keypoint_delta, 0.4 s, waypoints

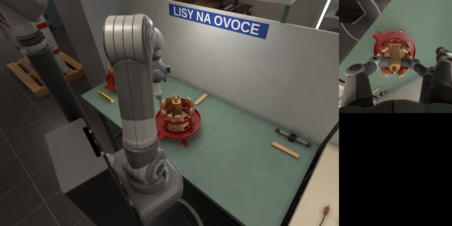R -99 638 794, 0 100 1, -4 -1 100, 21, tips 0 -24 159, 30 109 169, 0 21 161, -30 110 169. Base. Camera 926, -5 70 71, 100 7 0

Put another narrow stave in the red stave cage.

R501519499499499516501499487t500505498i500501499m500491496r500500500 B500500500
